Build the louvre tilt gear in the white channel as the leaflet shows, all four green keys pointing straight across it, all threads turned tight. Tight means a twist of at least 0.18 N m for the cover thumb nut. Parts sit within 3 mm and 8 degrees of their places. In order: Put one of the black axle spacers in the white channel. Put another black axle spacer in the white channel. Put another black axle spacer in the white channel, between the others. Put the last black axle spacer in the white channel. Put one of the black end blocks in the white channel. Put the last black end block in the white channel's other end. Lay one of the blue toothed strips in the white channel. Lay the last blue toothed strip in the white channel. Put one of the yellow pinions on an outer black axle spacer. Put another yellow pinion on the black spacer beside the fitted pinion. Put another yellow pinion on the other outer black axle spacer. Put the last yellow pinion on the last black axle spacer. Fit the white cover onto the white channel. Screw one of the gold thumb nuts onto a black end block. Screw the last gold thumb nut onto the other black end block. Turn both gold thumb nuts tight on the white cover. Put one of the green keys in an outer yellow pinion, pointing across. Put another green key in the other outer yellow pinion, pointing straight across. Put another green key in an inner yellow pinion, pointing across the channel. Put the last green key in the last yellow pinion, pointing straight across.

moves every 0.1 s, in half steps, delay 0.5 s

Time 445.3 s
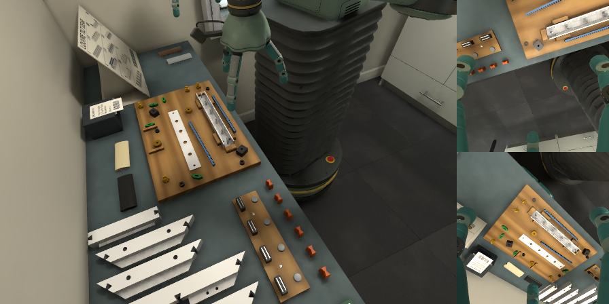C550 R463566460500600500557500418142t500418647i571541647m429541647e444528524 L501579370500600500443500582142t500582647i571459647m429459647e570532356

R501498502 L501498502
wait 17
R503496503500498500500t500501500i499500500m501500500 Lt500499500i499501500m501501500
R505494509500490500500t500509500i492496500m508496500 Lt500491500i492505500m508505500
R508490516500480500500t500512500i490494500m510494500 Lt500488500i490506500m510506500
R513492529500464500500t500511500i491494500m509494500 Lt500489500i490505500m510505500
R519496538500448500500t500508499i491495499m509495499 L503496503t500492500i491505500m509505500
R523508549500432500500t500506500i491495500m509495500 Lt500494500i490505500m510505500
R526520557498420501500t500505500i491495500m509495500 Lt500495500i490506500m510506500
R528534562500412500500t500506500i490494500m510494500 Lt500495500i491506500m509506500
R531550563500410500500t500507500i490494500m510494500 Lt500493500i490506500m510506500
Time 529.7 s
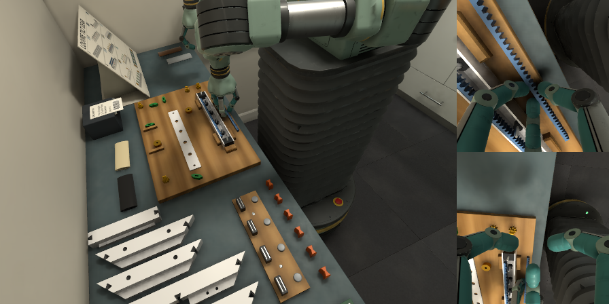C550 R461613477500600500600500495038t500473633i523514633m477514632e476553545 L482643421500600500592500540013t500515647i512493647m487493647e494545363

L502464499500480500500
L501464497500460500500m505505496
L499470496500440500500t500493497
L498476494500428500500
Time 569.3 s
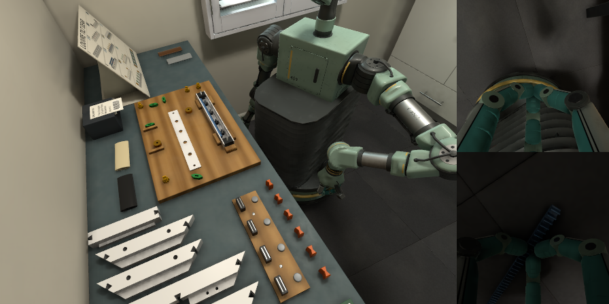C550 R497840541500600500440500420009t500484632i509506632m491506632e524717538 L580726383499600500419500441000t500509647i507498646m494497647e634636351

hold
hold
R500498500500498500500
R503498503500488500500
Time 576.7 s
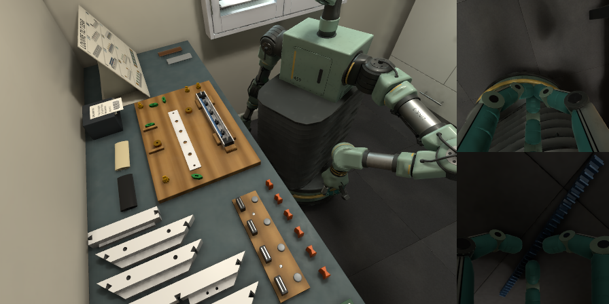C550 R497839543500600500551500414028t500477632i519511632m481511632e521714545 L582725382500600500419500441000t500509647i507498647m494497647e637636351

R499482498
R502470495e531488542
R506460487e539486547
R507462480e539488541
R509468477e531492527
R506480481
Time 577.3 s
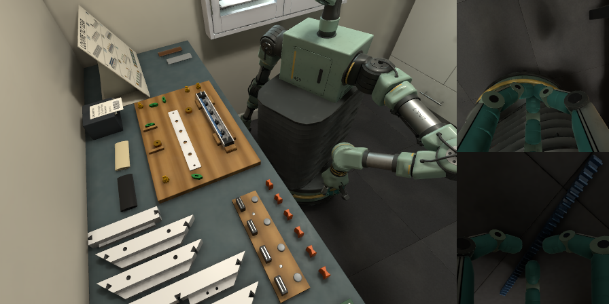C550 R497839542500600500551500414028t500477632i519511632m481511632e522714546 L582725382500600500419500441000t500509647i507498647m494497647e637636351

hold
R502496495
hold
hold
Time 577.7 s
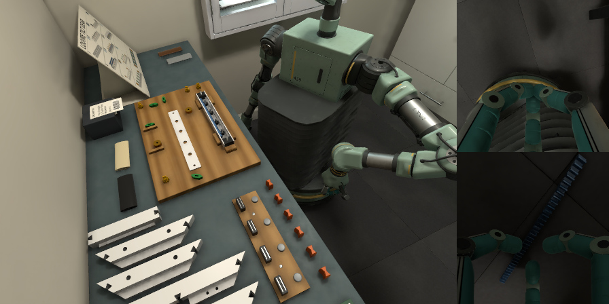C550 R498833540500600500551500414028t500477632i519511632m481511632e527712553 L582725382500600500419500441000t500509647i507498647m494497647e637635351

hold
hold
Rt500494506i507504506m494504506
Rt500478514i523513515m478513515
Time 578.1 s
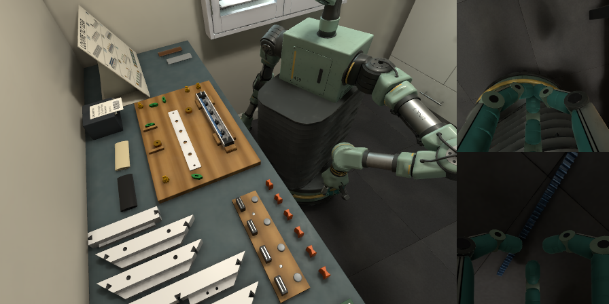C550 R499831539500600500551500414028t500477632i519511632m481511632e529711554 L582725382500600500419500441000t500509647i507498647m494497647e637635351

R500498500t500455515i537522515m463522515
Rt500451508i543525508m456525508
Rt500467501i530517501m470517501
Rt500481497i518510497m482510497
Rt500492498
Rt500496499
hold
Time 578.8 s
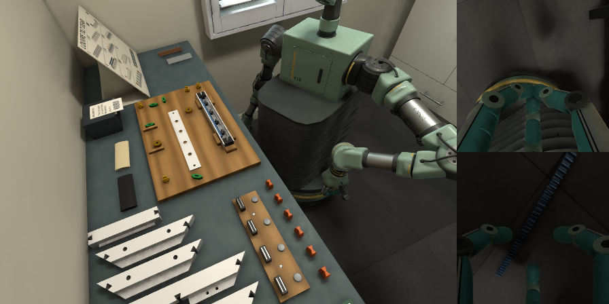C550 R499832538500600500551500414073t500455646i539522647m462522647e530711554 L582725382500600500419500441000t500509647i507498647m494497647e637635351

Rt500502500i499499500m501499500
Rt500515500i491495500m509495500
Rt500513500i490494500m510494500
Rt500510500i490495500m510495500
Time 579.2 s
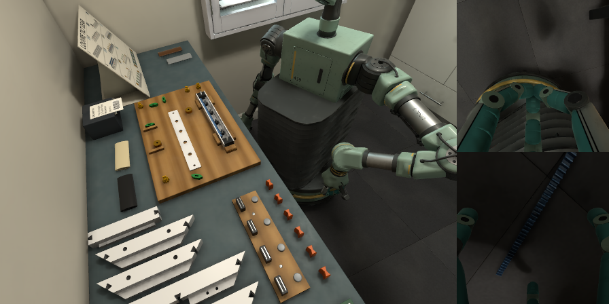C550 R499831538500600500551500414142t500419647i570540647m430540647e530711554 L582725382500600500419500441000t500509647i507498647m494497647e637635351

Rt500506500i491495500m509495500
Ri490495500m510495500
Rt500505500i491494500m509494500
Rt500505500i491495500m509494500
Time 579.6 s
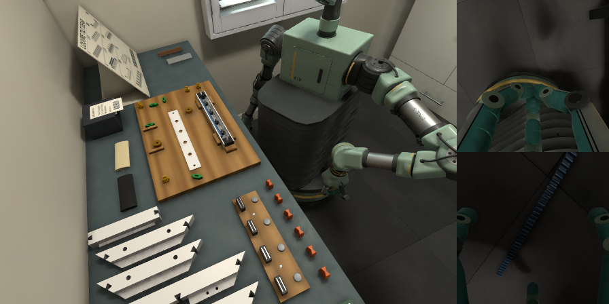C550 R499831538500600500551500414140t500423647i568539647m432539647e530711554 L582725382500600500419500441000t500509647i507498647m494497647e637635351

Rt500507500i491494500m510494500
Rt500508500i490495500m510495500
Rt500508500i490494500m510495500
Rt500508500i490494500m510494500
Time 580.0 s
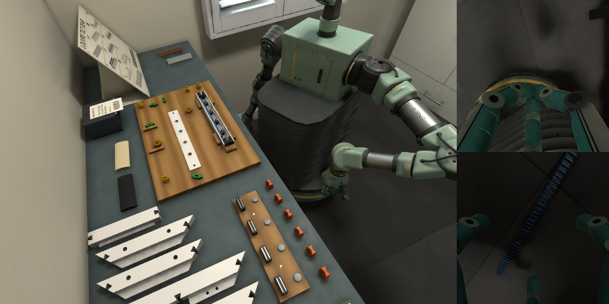C550 R499831538500600500551500414115t500434647i557533647m443533647e530711554 L582725382500600500419500441000t500509647i507498647m494497647e637635351

Rt500508500i490494500m510494500
Rt500508500i489494500m511494500
Rt500511500i489494500m511494500
Rt500512500i489494500m511494500
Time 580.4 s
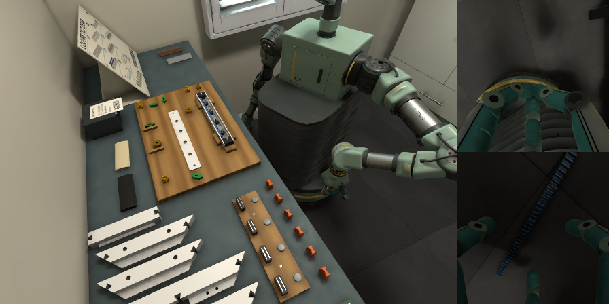C550 R499831538500600500551500414090t500443647i544525647m456525647e530711554 L582725382500600500419500441000t500509647i507498647m494497647e637635351

Rt500513500i489494500m510494500
Rt500513499i495497499m505497499
Rt500513499i495497499m504497499
Rt500502499i497498499m503498499
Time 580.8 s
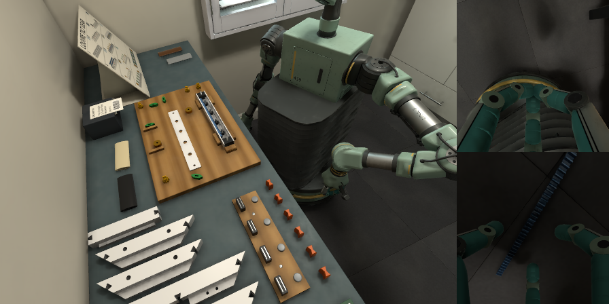C550 R499831538500600500551500414065t500453647i532519647m468518647e530711554 L582725382500600500419500441000t500509647i507498647m494497647e637635351

Rt500502499i492495498m508496498
Rt500504500i499500500m501500500
Rt500503501
Rt500503501i503502501
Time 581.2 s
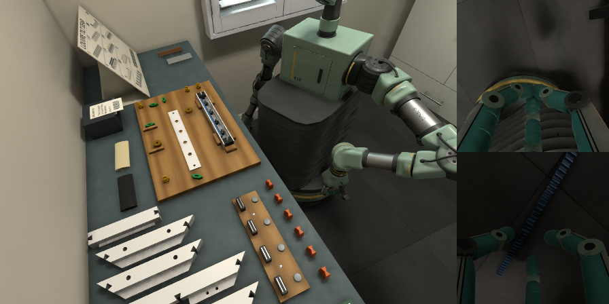C550 R499831538500600500551500414037t500468647i520512647m479512647e530711554 L582725382500600500419500441000t500509647i507498647m494497647e637635351

Rt500500499i501500500m500499500
Rt500504498i495497498m505497498
Rt500501500i500499500m499500500
Rt500503500i497498499m503499499
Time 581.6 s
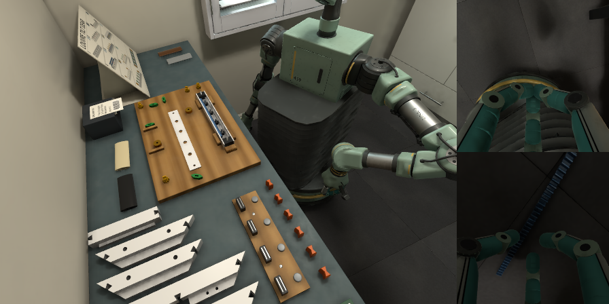C550 R499831538500600500551500414025t500474646i515509645m484509646e530711554 L582725382500600500419500441000t500509647i507498647m494497647e637635351

Rt500504499i496498498m504498498
hold
Rt500499501i504502502m496502502
hold
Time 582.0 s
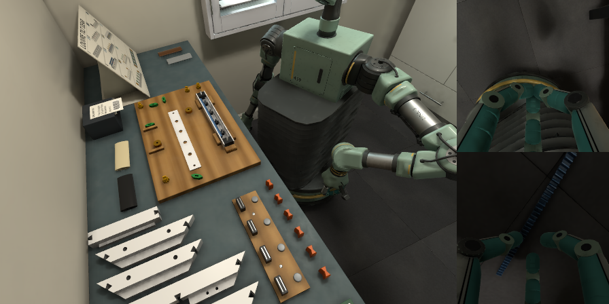C550 R499831538500600500551500414023t500478645i515509645m485509645e530711554 L582725382500600500419500441000t500509647i507498647m494497647e637635351

hold
hold
Ri501501500
hold
hold
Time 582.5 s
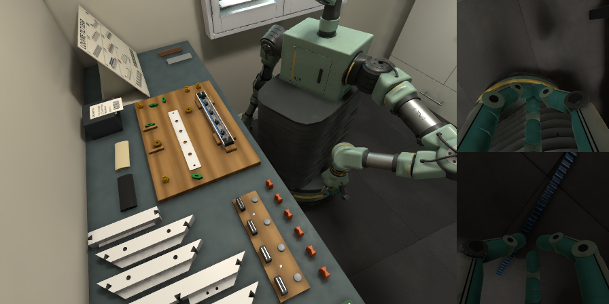C550 R499831538500600500551500414017t500481645i513507644m487508644e530711554 L582725382500600500419500441000t500509647i507498647m494497647e637635351

hold
hold
hold
hold
hold
hold
Lt500497498
hold
hold
Lt500496498
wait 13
R500500500
R500502500
R500504500
R500504500
R500506500
R500506500
R500506500
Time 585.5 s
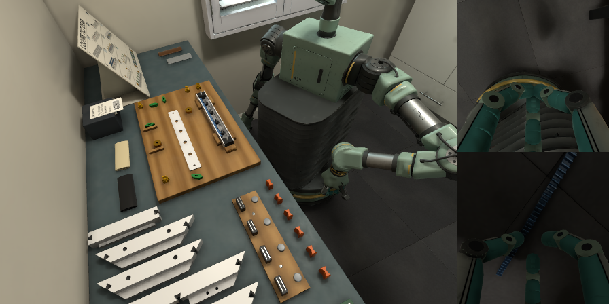C550 R499831539500600500551500414026t500479647i518511647m482511647e530711554 L582725382500600500419500441000t500509647i507498646m494497647e637635351

R500504500
hold
hold
hold
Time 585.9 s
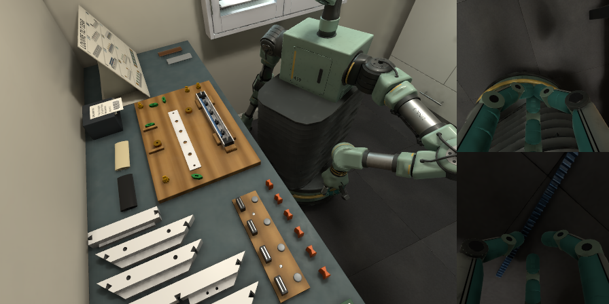C550 R499832538500600500551500414026t500479647i518511647m482511647e529712553 L582725382500600500419500441000t500509647i507498646m494497647e637635351

R501504497
R503508497
R502510495 Lt500495498
R501510497
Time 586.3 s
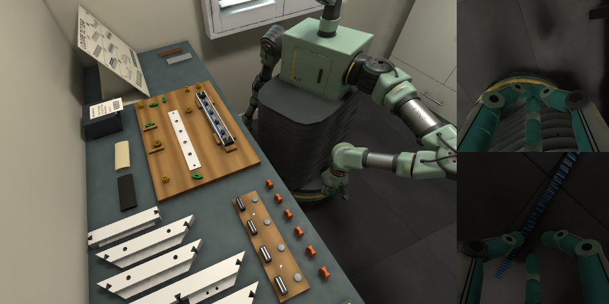C550 R499833538500600500551500414026t500479647i518511647m482511647e528712552 L582725382500600500419500441000t500509647i507498646m494497647e637635351

R500510500
R500508500
hold
R498502501
R498502505 Lt500496498
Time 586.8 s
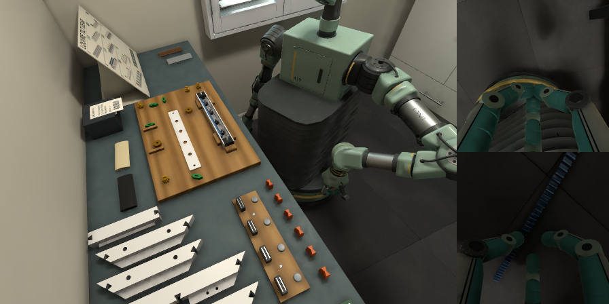C550 R499834538500600500551500414026t500479647i518511647m482511647e528713551 L582725382500600500419500441000t500509647i507498646m494497647e637635351

R495502508
R493502511 Li496502497
R492502514
R493504515
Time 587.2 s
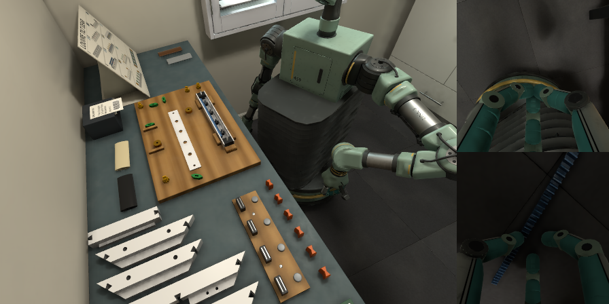C550 R499836538500600500551500414026t500479647i518511647m482511647e527714549 L582725382500600500419500441000t500509647i507498646m494497647e637635351

R490504514 Li496502498
R493504511
hold
hold
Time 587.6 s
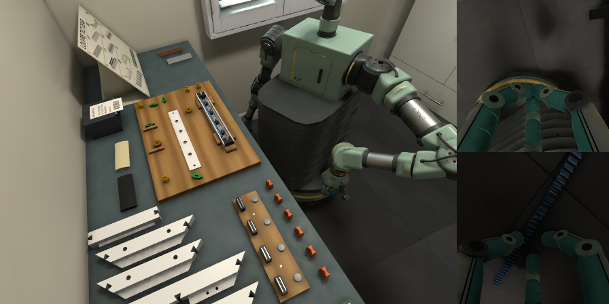C550 R499837539500600500551500414026t500479646i518511647m482511647e526714548 L582725382500600500419500441000t500509647i507498646m494497647e637635351

hold
hold
R502492499
R503488497
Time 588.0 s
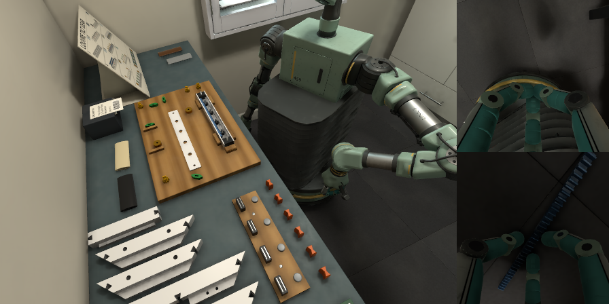C550 R497837541500600500551500414026t500479646i518511647m482511647e523714547 L582725382500600500419500441000t500509647i507497646m494497647e637635351

R506484493
R507484489
R508486486
R509492484
R508498486
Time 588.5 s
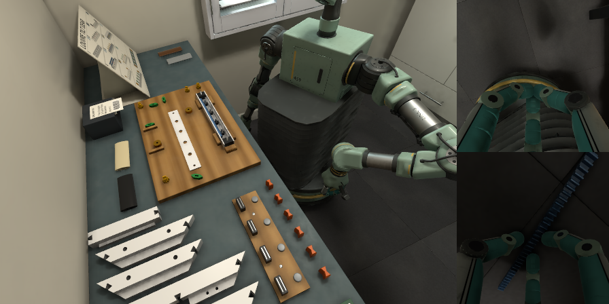C550 R497838541500600500551500414026t500479646i518511647m482511647e523714547 L582725382500600500419500441000t500509647i507497646m494497647e637635351

R505502492
R503506497
R499508498
Li495502498
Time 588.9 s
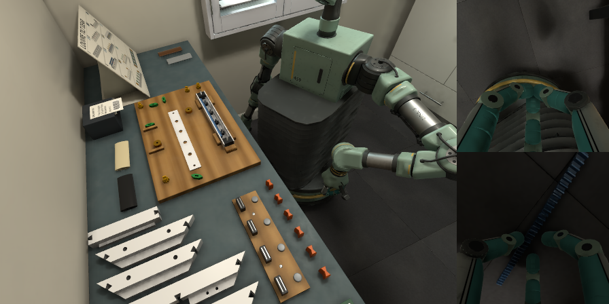C550 R498835540500600500551500414026t500479646i518511647m482511647e526713551 L582725382500600500419500441000t500509647i507497646m494497647e637635351

R498504501
R498500505
R497500508
hold
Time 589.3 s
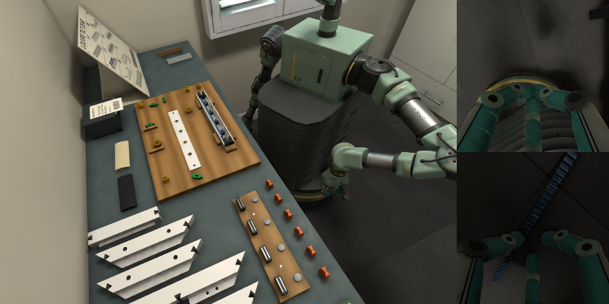C550 R499835538500600500551500414026t500479646i518511647m482511647e527713550 L582725382500600500419500441000t500509647i507497646m494497647e637635351

hold
hold
hold
R500494500
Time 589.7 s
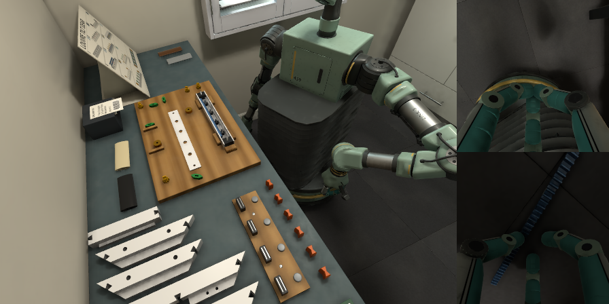C550 R499836538500600500551500414026t500479646i518511647m482511647e526714549 L582725382500600500419500441000t500509647i507497646m494497647e637635351

R502492499
R504490500
R507492497
hold
R505500496
